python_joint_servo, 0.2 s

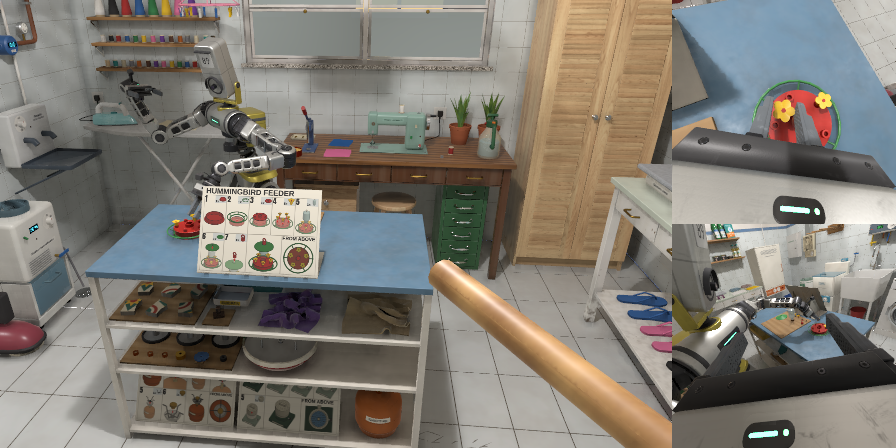R joints 59 26 3 99 -53 97 -25, 367 -153 446, -22 97 -7, 97 23 6, 110. L joints -47 71 43 111 -125 50 31, 426 532 93, 67 19 -72, 27 -96 -1, 29. Torso joints 365. Base. Camera 952 2350 880, -50 -76 -42, -84 55 0
right.servo_j([1.038, 0.451, 0.050, 1.719, -0.934, 1.697, -0.438])
right.gripper.move(0.110)
left.servo_j([-0.820, 1.241, 0.752, 1.931, -2.183, 0.871, 0.540])
left.gripper.move(0.029)
torso.move(0.365)
base.move(0.000, 0.000, 0.000)

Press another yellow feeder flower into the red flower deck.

left.servo_j([-0.821, 1.260, 0.734, 1.903, -2.110, 0.821, 0.452])
left.gripper.move(0.000)
